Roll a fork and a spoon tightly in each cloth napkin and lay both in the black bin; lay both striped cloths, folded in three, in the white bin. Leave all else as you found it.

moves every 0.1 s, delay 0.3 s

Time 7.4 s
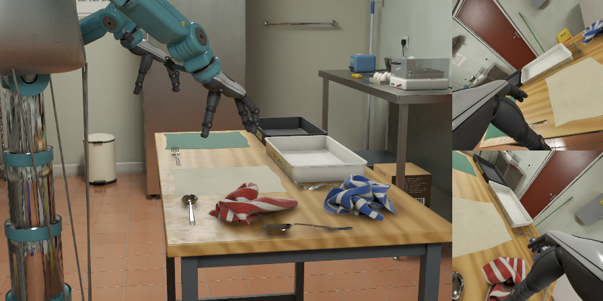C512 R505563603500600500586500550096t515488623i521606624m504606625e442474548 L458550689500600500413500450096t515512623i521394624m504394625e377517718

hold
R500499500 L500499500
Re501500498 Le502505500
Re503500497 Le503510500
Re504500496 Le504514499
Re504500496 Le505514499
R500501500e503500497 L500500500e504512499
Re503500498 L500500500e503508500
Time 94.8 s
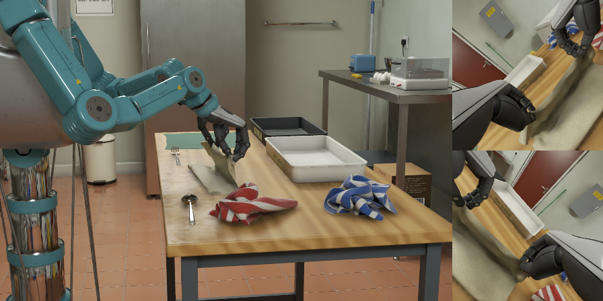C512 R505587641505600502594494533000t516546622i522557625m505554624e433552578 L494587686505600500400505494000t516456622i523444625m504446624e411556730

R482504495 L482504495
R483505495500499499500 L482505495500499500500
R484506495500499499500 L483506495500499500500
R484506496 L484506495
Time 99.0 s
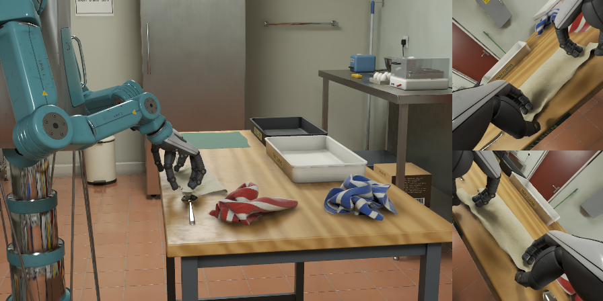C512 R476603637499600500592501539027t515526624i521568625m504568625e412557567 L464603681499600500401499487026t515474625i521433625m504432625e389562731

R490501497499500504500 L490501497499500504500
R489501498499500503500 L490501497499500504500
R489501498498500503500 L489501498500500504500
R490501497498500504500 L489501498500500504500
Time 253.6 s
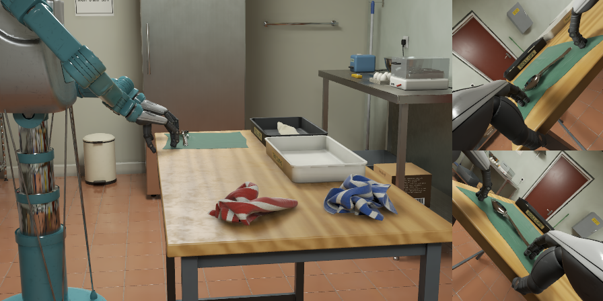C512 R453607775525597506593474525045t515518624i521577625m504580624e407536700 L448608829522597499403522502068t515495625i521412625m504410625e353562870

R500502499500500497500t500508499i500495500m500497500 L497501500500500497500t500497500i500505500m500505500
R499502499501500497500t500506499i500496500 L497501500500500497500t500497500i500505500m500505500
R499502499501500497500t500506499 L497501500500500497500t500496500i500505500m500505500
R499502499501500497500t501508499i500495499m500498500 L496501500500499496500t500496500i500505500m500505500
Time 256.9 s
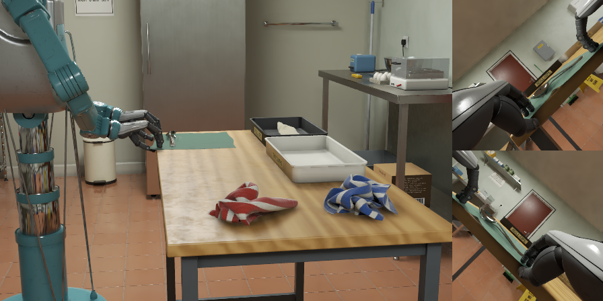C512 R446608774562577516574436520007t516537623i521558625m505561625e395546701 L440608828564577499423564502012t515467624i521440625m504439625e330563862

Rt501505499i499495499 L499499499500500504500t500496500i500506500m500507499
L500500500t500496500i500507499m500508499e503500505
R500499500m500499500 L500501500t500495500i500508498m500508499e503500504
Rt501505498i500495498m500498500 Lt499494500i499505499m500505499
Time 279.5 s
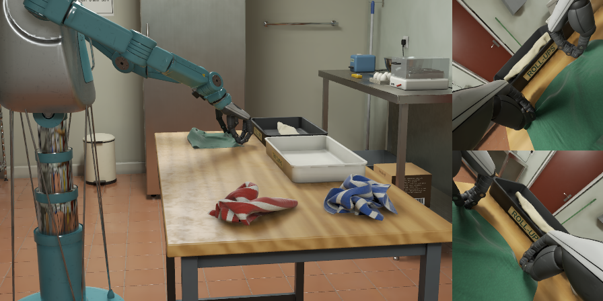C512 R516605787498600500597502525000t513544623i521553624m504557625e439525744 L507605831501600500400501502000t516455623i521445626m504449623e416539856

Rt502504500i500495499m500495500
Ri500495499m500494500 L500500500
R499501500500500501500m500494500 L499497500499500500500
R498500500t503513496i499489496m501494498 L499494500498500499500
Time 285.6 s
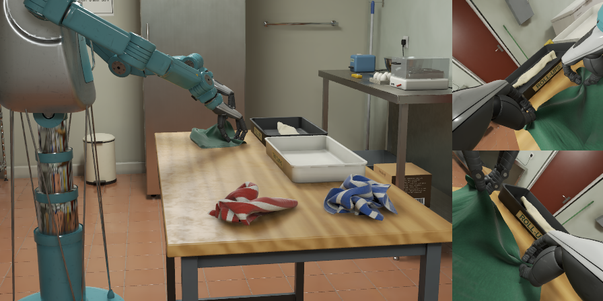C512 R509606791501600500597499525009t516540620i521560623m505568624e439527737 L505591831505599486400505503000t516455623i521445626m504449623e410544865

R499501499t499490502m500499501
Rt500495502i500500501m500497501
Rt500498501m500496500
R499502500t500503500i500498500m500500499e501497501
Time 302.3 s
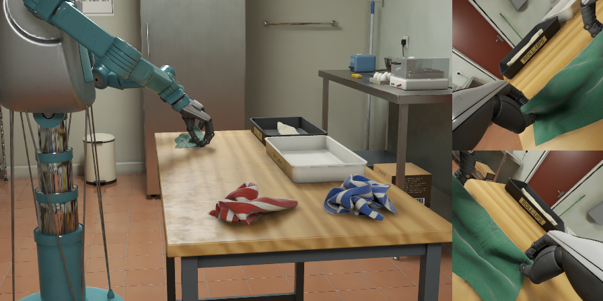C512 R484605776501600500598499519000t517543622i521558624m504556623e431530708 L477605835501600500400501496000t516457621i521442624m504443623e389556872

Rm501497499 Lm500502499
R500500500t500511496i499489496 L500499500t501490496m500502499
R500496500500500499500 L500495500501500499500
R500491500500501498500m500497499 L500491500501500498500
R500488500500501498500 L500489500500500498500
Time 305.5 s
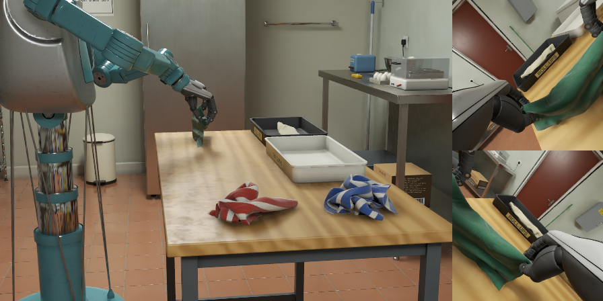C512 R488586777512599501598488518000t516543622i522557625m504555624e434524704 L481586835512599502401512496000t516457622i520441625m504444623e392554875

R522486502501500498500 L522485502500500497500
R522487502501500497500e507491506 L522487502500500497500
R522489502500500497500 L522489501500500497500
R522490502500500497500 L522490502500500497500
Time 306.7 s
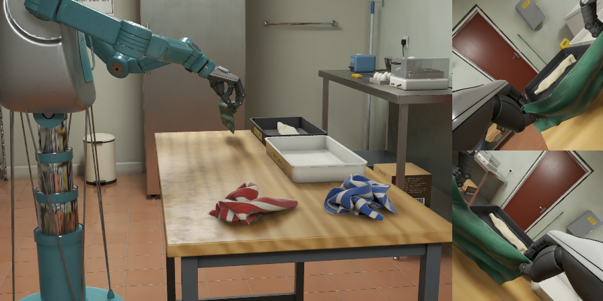C512 R512574778521598503596478518000t516543622i522557625m504555624e440517711 L506574837521598502402521496000t516457622i520441625m504444623e408545869

hold
B508498500
B522495499
B537492499
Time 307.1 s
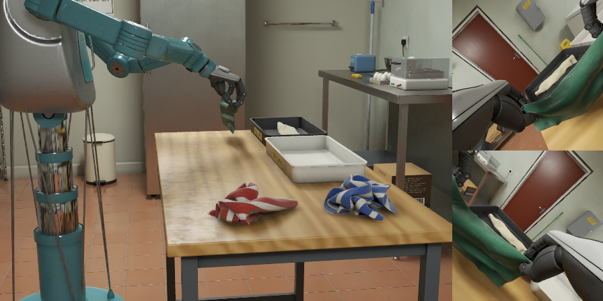C512 R512574778522598503596478518000t516543622i522557625m504555624e440517711 L505573837522598502402522496000t516457622i520441625m504444623e408545869

B548490499
B551489498
B547490498
B536492499
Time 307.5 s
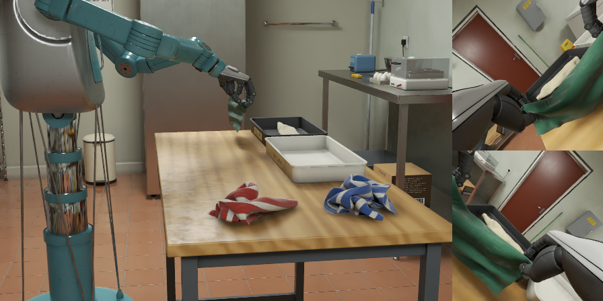C512 R527574776522598503596478517000t516543622i522557625m504555624e454517710 L520573835522598502402522496000t516457622i520441625m504444623e422545868

B521495500
hold
hold
hold
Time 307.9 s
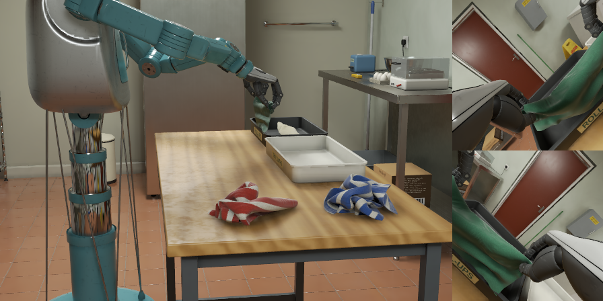C512 R544574774521598503596479517000t516543622i522557625m504555624e470517708 L538574833521598502402521497000t516457622i520441625m504444623e439545866

hold
hold
hold
hold
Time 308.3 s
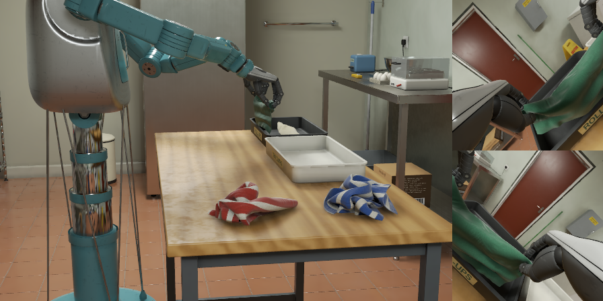C512 R543574774522598503596478517000t516543622i522557625m504555624e470517708 L536573833522598502402522497000t516457622i520441625m504444623e439545866

hold
hold
hold
hold
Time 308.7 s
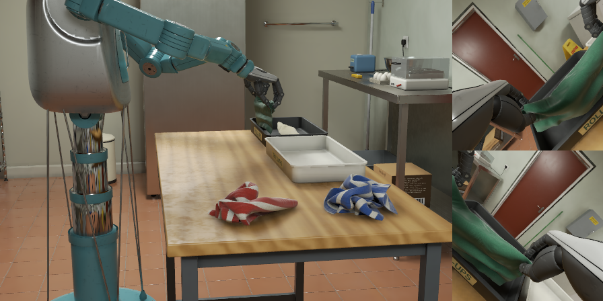C512 R543574774522598503596478517000t516543622i522557625m504555624e470517708 L536573833522598502402522497000t516457622i520441625m504444623e439545866

hold
hold
hold
hold
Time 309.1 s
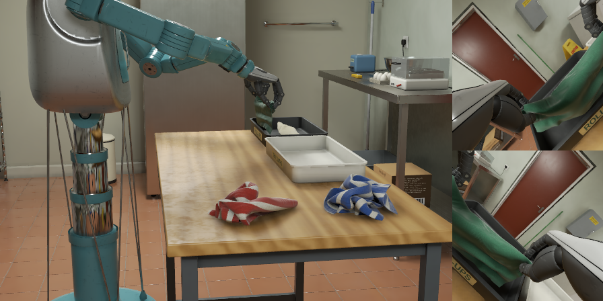C512 R543574774522598503596478517000t516543622i522557625m504555624e470517708 L536573833522598502402522497000t516457622i520441625m504444623e439545866

hold
R510500501500500499500 L509500501500500499500
R519500503 L519500503
R524501504500500498500 L524502504500500498500
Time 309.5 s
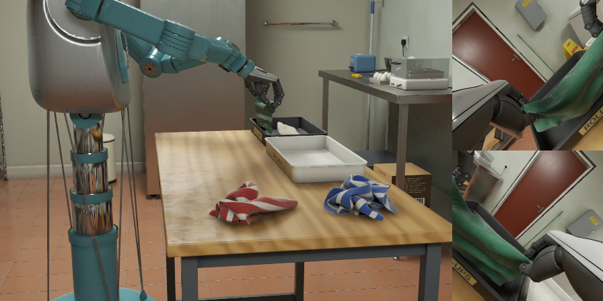C512 R543574774522598503596478517000t516543622i522557625m504555624e470517708 L536573833522598502402522497000t516457622i520441625m504444623e439545866

R524504504 L524503504500500498500
R522506504501500498500 L522505504500500498500
R521508503501500497500 L521508504500500497500
R519512503 L519513503
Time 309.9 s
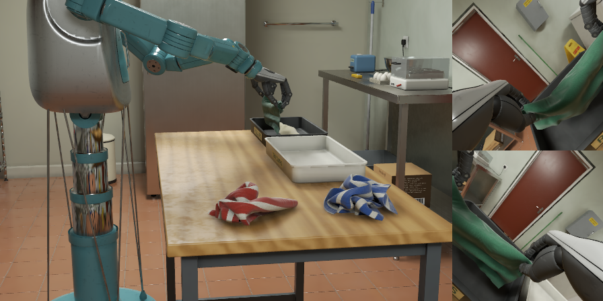C512 R552575775523597502596476517000t516543622i522557625m504555624e472518714 L545574834524597502403524497000t516457622i520441625m504444623e444541863

R517516503500499498500 L516515503501499498500
R512519503500499498500 L511518502501499498500
R505521501500500498500 L505520501500500498500
R498515500 L498515500
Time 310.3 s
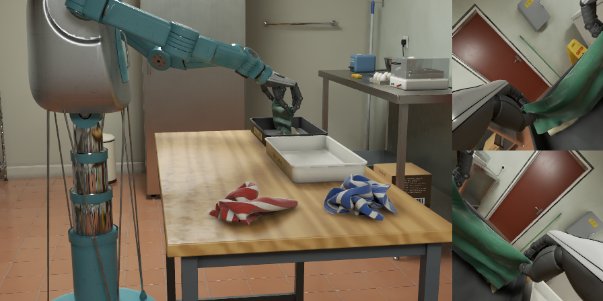C512 R561579777526596503595474517000t516543622i522557625m504555624e473520723 L554579836526596503404526496000t516457622i520441625m504444623e449536858

R493508499500500501500 L492508499500500501500
R490505498500500503500 L490505499500500503500
R490505498499500503500e500498493 L490505499500500503500
R491506498499500503500 L491506499499500503500
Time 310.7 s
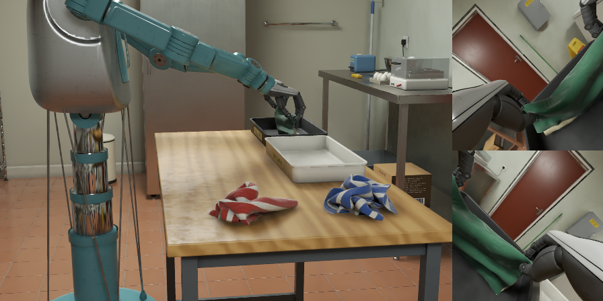C512 R561586777527596503595473518000t516543622i522557625m504555624e471523726 L554585836527596503404527496000t516457622i520441625m504444623e448537857

R491507499500500503500 L491507499499500503500
R491508499500500503500 L491508499500500503500
R492508499500500503500 L492508499500500503500
R493509499499500503500 L493510499500500503500
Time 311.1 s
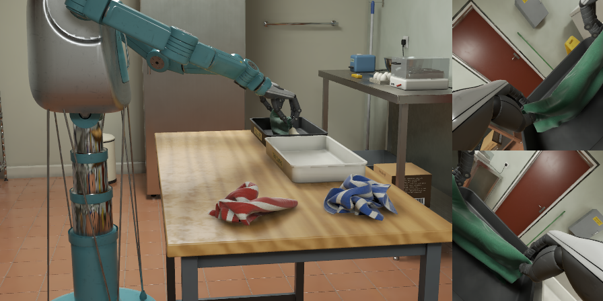C512 R556588776523597503596477518000t516543622i522557625m504555624e471523724 L549588835523597502403523496000t516457622i520441625m504444623e446539858

R493510499499500503500 L494510500499500503500
R494510499500500503500 L494510499499500503500
R495510499500500503500 L495510500500500503500
R496510500500500503500 L496510499500500503500
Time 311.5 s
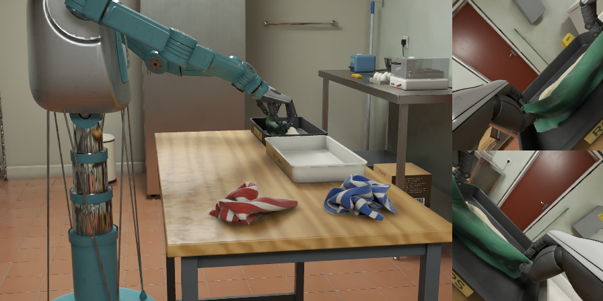C512 R553592776519598502597481518000t516543622i522557625m504555624e471524724 L546592835519598502402519496000t516457622i520441625m504444623e445541858

R497511500499500503500 L498510499500500503500
R498510500499500503500 L498509500499500502500
R498509500 L498509500499500502500
R499508499500500502500 L498509500500500502500
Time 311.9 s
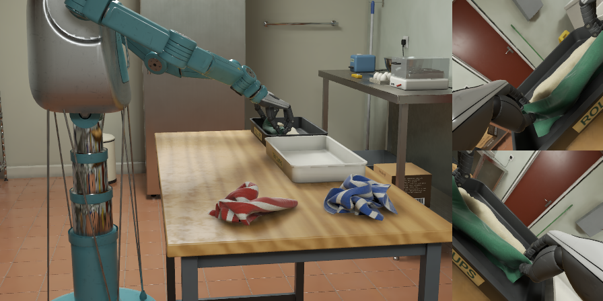C512 R551597776514599501597486518000t516543622i522557625m504555624e470525725 L544597835514599502401514496000t516457622i520441625m504444623e445541857

R499508500500500502500 L500508500500500502500
R500507500500500502500 L500507500500500502500
R500507501 L500506500
R500504500 L500503500500500501500
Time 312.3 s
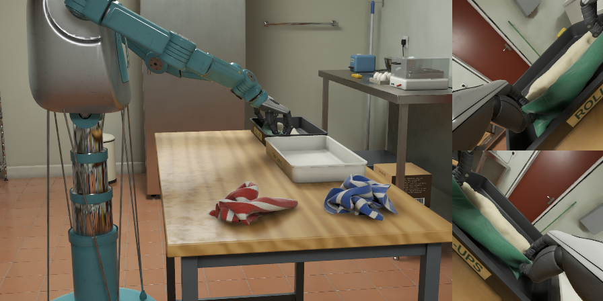C512 R551600776511599501598489518000t516543622i522557625m504555624e470526728 L544600835511599501401511496000t516457622i520441625m504444623e446540855

L500501500
hold
hold
R500500500500500501500 L500501500
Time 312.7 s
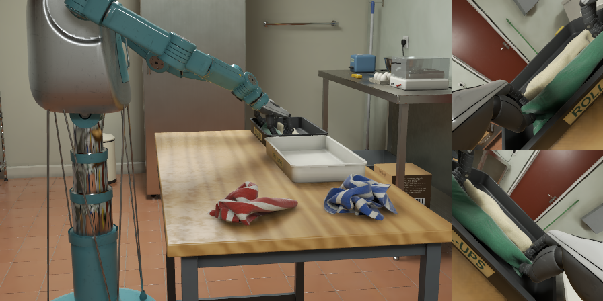C512 R551602776510599501598490518000t516543622i522557625m504555624e469527729 L544602835510600501401510496000t516457622i520441625m504444623e447539854

R501501500t500505498i499494498m500501500 Lt501497498i500506498m500498500
R501501501500500501500t499492501i499504500m500509501 L501501500500500501500t500509501i501497500m500492501
Rt499483502i499511500m500513501 Lt499518503i501490501m500488502
R501500500499500501500t499481502i500513500m500512501 L501500500499500501500t499518503i501488501m500490502
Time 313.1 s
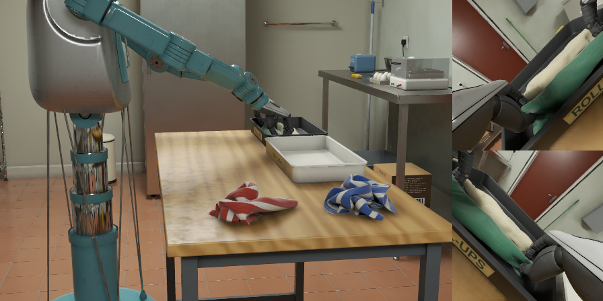C512 R551602776509600501598491518000t516543622i522557625m504555624e469527730 L544602835510600501401510496000t516457622i520441625m504443623e447539854

Rt500487501i500509500 L501501500i500492501
R501500500500500501500t500495500i500503500 L501500500500500501500t500504500
R501501500 L501500500
R501501500500500501500 L501501500500500501500
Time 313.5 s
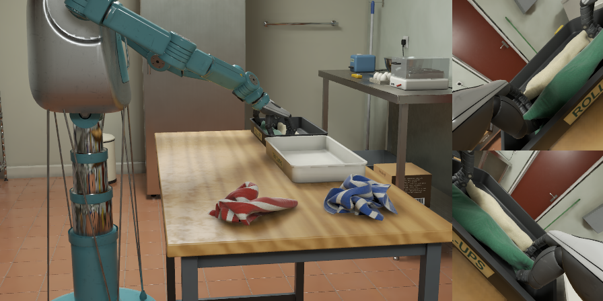C512 R551603776508600501598492518028t515525624i521569625m504569625e470527731 L544603835508600501400508496028t515475625i521431625m504432625e448538853

R501500500500500501500t500498500i500502500m500502500 L501500500500500501500t500502500i500499500m500498500
R501494499t500497500i500503500m500503500 L501495501t500504500i500498500m500496500
R500489498 L500490502t500503500
R500487497 L499488503
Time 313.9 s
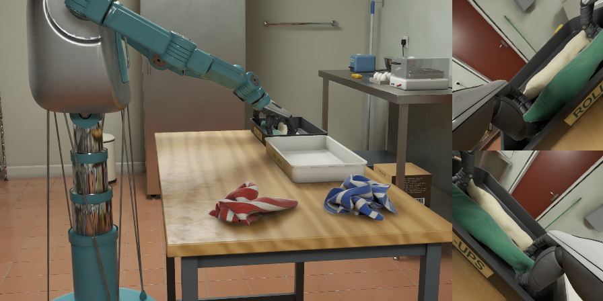C512 R551603776506600501598494518031t515524624i521570625m504570625e470526733 L544603835507600501400507496030t515476624i521430626m504431626e449536852

R500487497 L499487503
R500487498 L500487503
R501487497e504491491 L500487503
R501487497 L499487503
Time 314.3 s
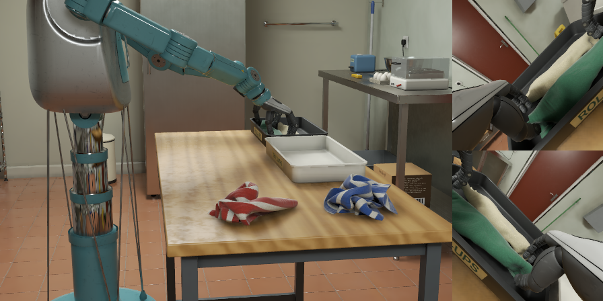C512 R551598775506600501598493518036t515521624i521572625m504572625e471524728 L544598836507600501400507496035t515478624i521428626m504427626e448538855

R501487497 L499487503
R500488498 L499487503
R500486497 L499487502
R496483497 L496483501e499500510
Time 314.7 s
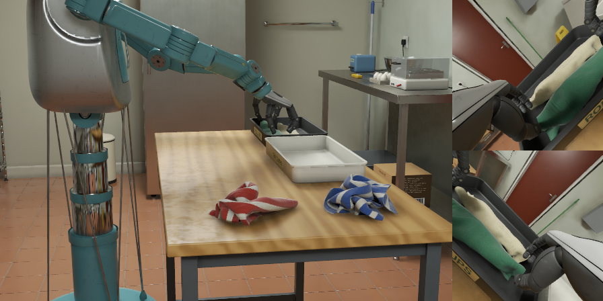C512 R551593774506600501598493518036t515521624i521572625m504572625e472521724 L544592837507600501400507496035t515478624i521428626m504427626e448538858

R492479498 L492479500e496502513
R486478498 L486478498e492507513
R481480498 L481481497
R476484497 L477484497
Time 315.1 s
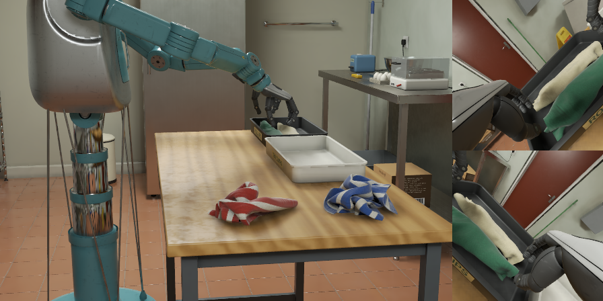C512 R550585773507600501598493518036t515521624i521572625m504572625e472518718 L542585838507600501400507496035t515478624i521428626m504427626e446538862

R475487496 L474487497e486509515
R474491496 L474491497e487508515
R475494497 L476493497
R478496498e496497487 L479496497
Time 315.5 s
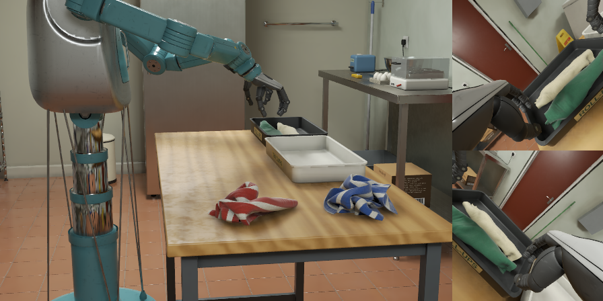C512 R541578771507600501598493518036t515521624i521572625m504572625e471516708 L533578836507600501400507496035t515478624i521428626m504427626e441543868

R482497498 L482497497
R487498498 L487498498
R491500499 L492499499
L496499500
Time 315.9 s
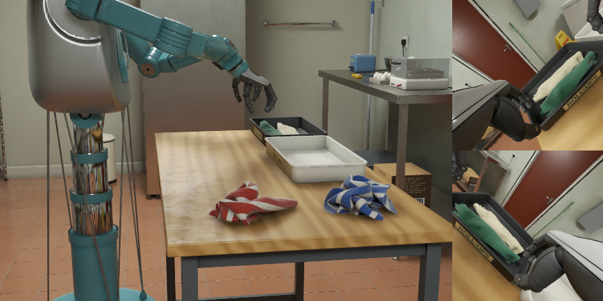C512 R531576771507600501598493518036t515521624i521572625m504572625e469515702 L524576835507600501400507496035t515478624i521428626m504427626e436546872

R499500500
hold
hold
B499500500
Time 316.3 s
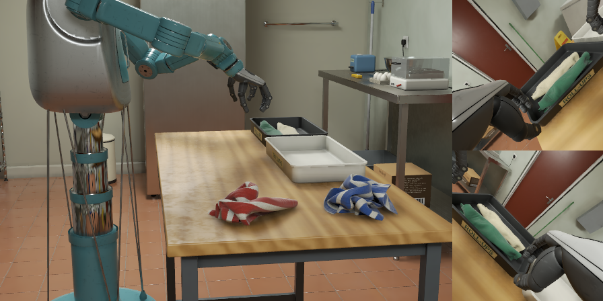C512 R529576770506600501598493518036t515521624i521572625m504572625e468516701 L521575835507600501400507496035t515478624i521428626m504427626e434547872

B493495500
B482486500
B470477500
B461470500
L498499498 B456466500
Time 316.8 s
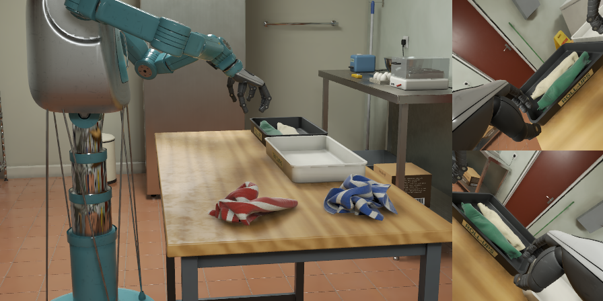C512 R526576768506600501598494518036t515521624i521572625m504572625e465515698 L519576833506600501400506496035t515478624i521428626m504427626e431547869

B456466500
B459468500
B466474500
B476482500
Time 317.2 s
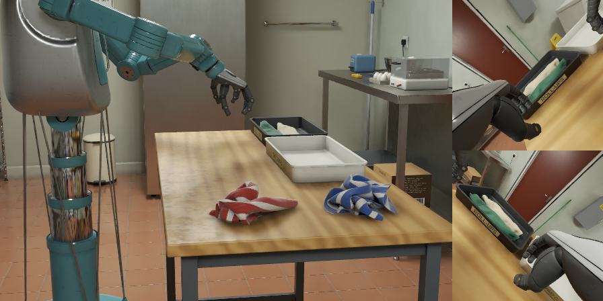C512 R509575751506600501598494518036t515521624i521572625m504572625e448515682 L502575816507600501400507496035t515478624i521428626m504427626e415547853

B488491499
B498496500
B501494500
B501487500
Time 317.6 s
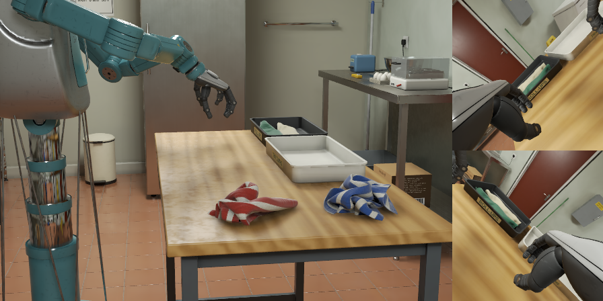C512 R498575741507600501598493518036t515521624i521572625m504572625e438516672 L491575806507600501400507496035t515478624i521428626m504427626e405547843

B499479500
B498472500
B498466500
B498461499
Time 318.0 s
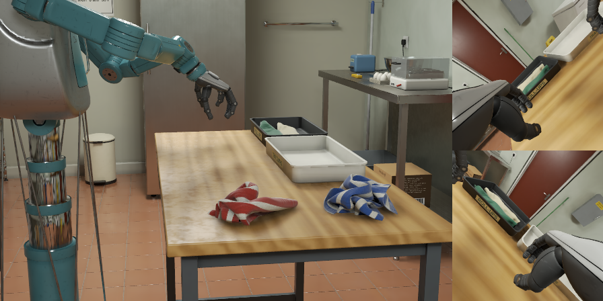C512 R500575737506600501598494518036t515521624i521572625m504572625e439515667 L492575801507600501400507496035t515478624i521428626m504427626e405547838

B498455499
B498450500
B498445500
B497442500
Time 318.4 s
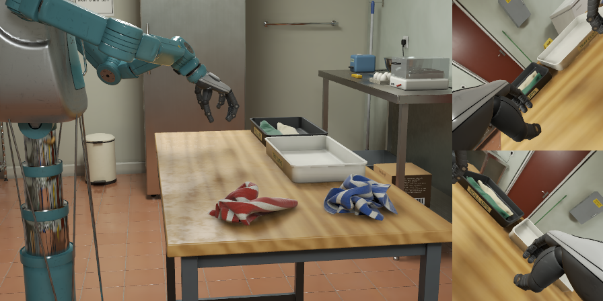C512 R501576720506600501598494518036t515521624i521572625m504572625e440515650 L494575784507600501400507496035t515478624i521428626m504427626e407547822

B497438500
B497435500
B497432499
B497430499
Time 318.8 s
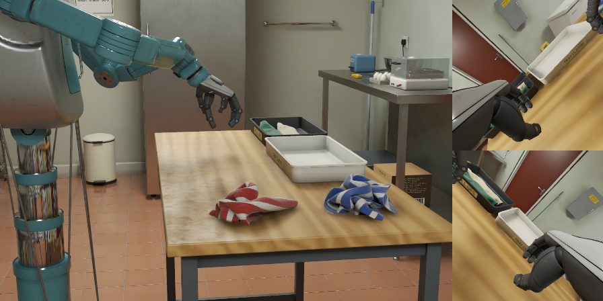C512 R503576694506600501598494518036t515521624i521572625m504572625e442515625 L495575759507600501400507496035t515478624i521428626m504427626e408547796

B497429499
B497428500
B497428500
B497428500
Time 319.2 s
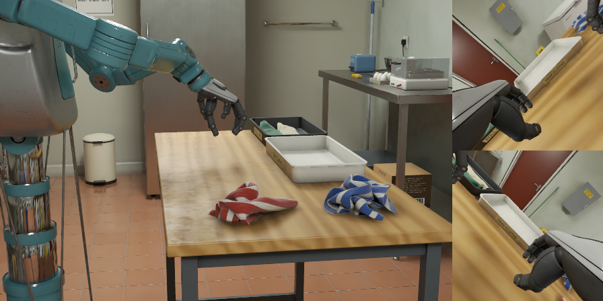C512 R505576663506600501598494517036t515521624i521572625m504572625e443515594 L497575728507600501400507496035t515478624i521428626m504427626e411547766

B496429499
B496431499
B497434500
B498436500
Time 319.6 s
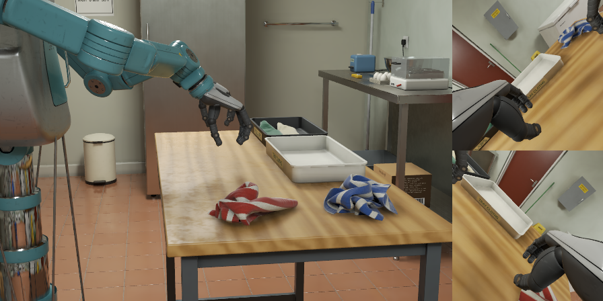C512 R507576632506600501598494517036t515521624i521572625m504572625e445515563 L500575696506600501400506496035t515478624i521428626m504427626e413547734

B498440500
B497444499
B497448499
B498453500
